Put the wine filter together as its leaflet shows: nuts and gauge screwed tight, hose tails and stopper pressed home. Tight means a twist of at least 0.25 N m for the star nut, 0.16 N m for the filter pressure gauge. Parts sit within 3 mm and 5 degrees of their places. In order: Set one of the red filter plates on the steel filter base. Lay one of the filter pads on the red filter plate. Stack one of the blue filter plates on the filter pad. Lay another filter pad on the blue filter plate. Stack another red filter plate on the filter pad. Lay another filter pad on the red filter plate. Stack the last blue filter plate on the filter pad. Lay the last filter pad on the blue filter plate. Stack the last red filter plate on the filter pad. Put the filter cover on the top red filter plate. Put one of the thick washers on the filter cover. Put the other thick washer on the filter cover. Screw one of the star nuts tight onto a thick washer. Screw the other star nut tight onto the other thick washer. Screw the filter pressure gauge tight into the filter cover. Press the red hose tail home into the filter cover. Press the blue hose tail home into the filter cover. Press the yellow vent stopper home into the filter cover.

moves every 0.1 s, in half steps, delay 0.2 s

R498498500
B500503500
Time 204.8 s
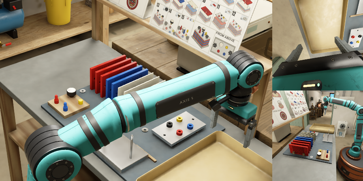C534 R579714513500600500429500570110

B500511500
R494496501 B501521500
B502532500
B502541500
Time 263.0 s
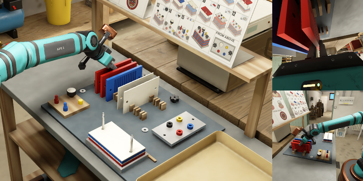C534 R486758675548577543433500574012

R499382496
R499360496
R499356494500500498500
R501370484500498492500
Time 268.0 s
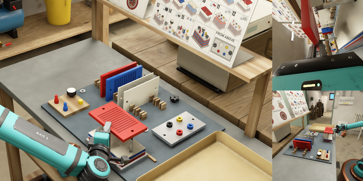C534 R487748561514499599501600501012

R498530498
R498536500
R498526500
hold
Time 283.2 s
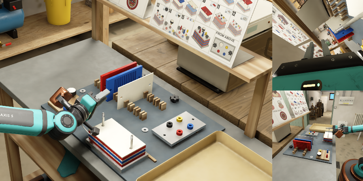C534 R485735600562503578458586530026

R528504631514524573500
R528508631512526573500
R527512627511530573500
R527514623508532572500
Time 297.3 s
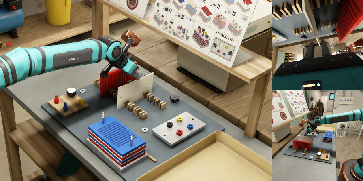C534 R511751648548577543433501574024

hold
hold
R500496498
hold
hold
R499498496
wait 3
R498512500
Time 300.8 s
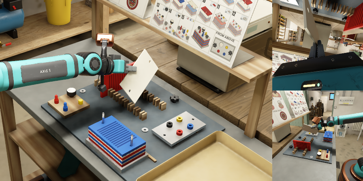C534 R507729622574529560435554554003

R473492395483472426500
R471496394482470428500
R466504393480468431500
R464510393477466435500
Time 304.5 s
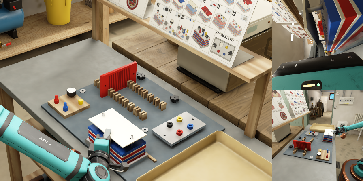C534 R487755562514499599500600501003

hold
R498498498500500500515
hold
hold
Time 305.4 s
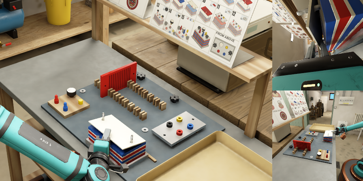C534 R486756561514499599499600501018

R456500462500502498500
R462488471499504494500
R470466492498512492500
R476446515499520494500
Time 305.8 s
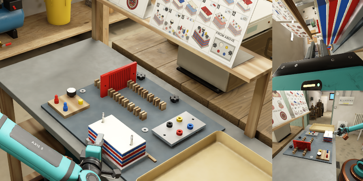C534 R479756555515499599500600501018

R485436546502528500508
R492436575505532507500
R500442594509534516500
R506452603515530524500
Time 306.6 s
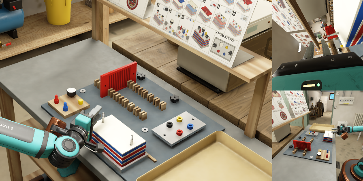C534 R479740579544497590487599510026

R516482611520520547500
R516486613518520549500
R519490617517520554500
R521496624516522560500
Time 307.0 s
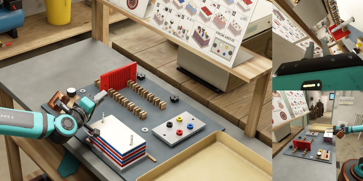C534 R481737597556500583464590524026

R520500631515524566500
R519504635512526571500
R517506635508526572500
R516510633506528572500
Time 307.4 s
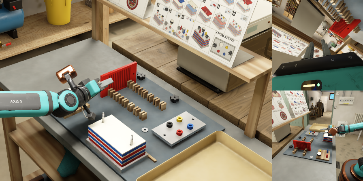C534 R486736621565519574436565540026

R518512629506532570500
R517516625505536568500
R516518623503538567500
R518524619499538567500
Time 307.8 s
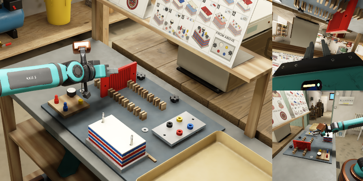C534 R489738640565541564424538553026

R514530613497536566500
R511540604496532562500
R507544586494526552500
R505540556495518536500
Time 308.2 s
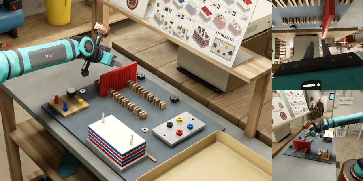C534 R491744660557566549428510569026

R502528530496508521500
R498516511
hold
hold
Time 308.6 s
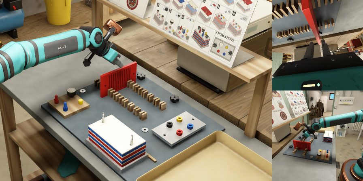C534 R492750668548576543433500574026

R500500498500500500500
hold
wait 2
R500496498
hold
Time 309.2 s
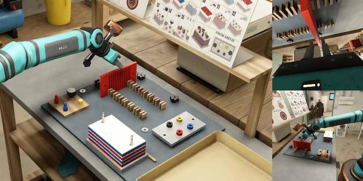C534 R492750668548576543433500574026

hold
R499496496
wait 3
R500514498
R502528498
R502540498
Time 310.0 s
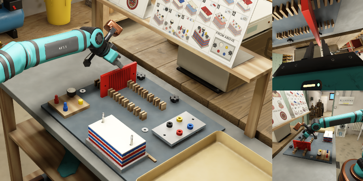C534 R492751668548576543433500574026

R500540498
R500528498
R500516498
hold
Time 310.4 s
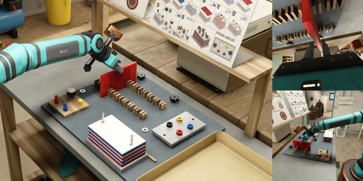C534 R492758668548576543433500574026

R500500498500502500474
hold
hold
hold
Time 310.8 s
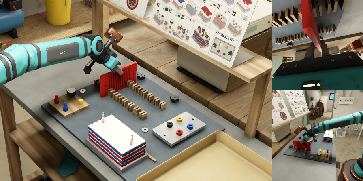C534 R492758668548576543434500575012

R500494498
R500480498
R500458498
R498424498
R497396495502498498500
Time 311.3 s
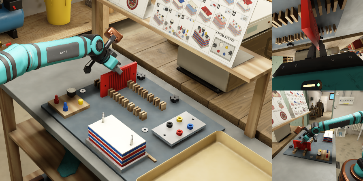C534 R492757668548577543434500575012

R499388486506496489500
R502396469509490476500
R503414444510484457500
R502426420509476443500
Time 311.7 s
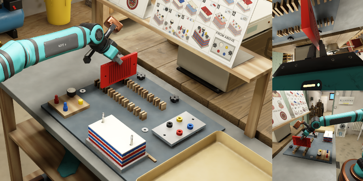C534 R492740666551573545432502573012

R501442402507472435500
R499454394505468432500
R497468391500466431500
R494478389497466431500
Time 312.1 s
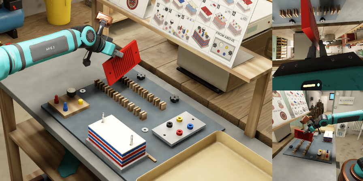C534 R493730654564553556426520565012

R494484387494466430500
R493488383492470430500
R492492379490472431500
R493494375488474429500
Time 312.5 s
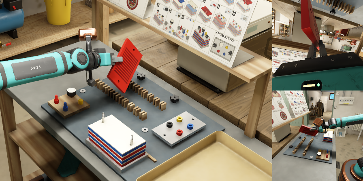C534 R493726635567526569430551549012

R493498373486474431500
R491504373483474434500
R489510376482474438500
R488516380480474443500
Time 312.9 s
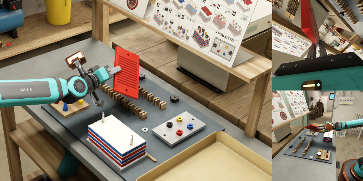C534 R492726612560502580453582532012

R489520382479474447500
R489524382480474453500
R489528382479472457500
R490536380482470461500
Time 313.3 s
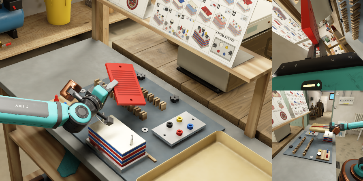C534 R490730591545495589479596516012

R490542380483466467500
R489552386487466474500
R489560396491466484500
R493554424495474493500
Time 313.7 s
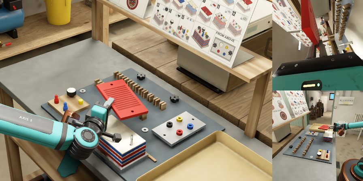C534 R488737571526498596497600503012

R497540454498484498500
R500522482
R501512494500498502500
hold
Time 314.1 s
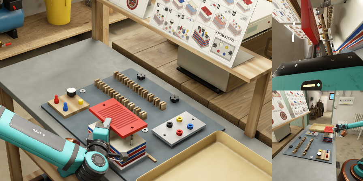C534 R487745561515500599500600500012

hold
hold
R498496500502498498500
hold
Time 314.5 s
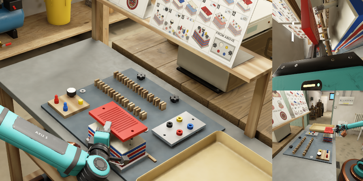C534 R487747561515500599499600500012

R498498500
R498500500502500498500
R498504500502498498500
R498506498
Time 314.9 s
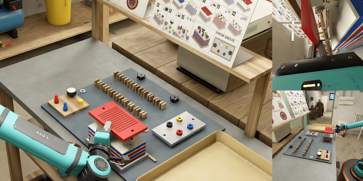C534 R487747561514499599500600501012

R498510498502500498500
R498514498
R498524500
R498534500
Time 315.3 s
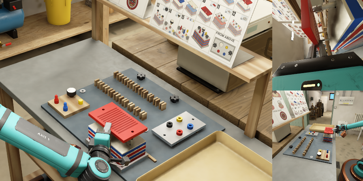C534 R487749561513499599501600501012

R498534500
hold
R498508498
hold
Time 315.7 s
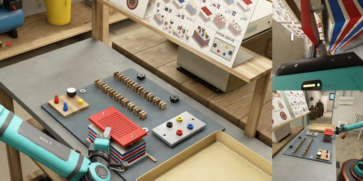C534 R487754561514498599503600501012

hold
hold
R498492500
R498484500
R498482500
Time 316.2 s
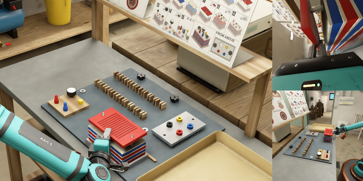C534 R487754561513498599503600501012

R498482500
hold
hold
hold
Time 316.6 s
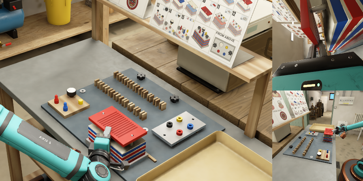C534 R487752561514499599501600501012

hold
hold
hold
R496498501
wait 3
R498500500500498502500
R498502498
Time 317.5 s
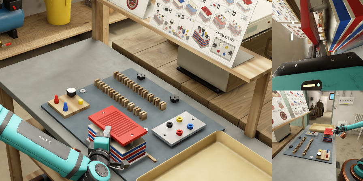C534 R487752561513499599501600501012

R498510498
R498514500500500502500
R498512500
hold
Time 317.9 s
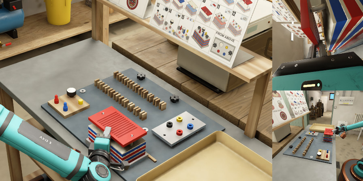C534 R487754561513499599501600501012

hold
hold
R498494500
R498486500
R498484500
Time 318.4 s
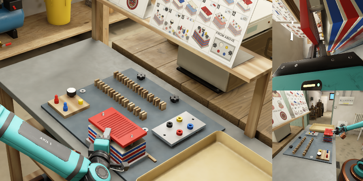C534 R487754561513499599502600501012

R496484501
hold
R498494498
hold
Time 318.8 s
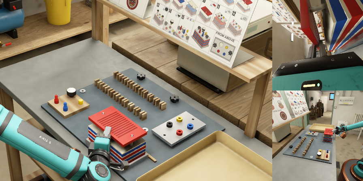C534 R487752561513499599499600501012

hold
hold
R496498501
R496502501500502500500
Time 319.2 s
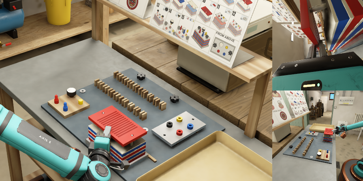C534 R487752561513499599499600501012

R496508501
R496514499
R498512498
hold
hold
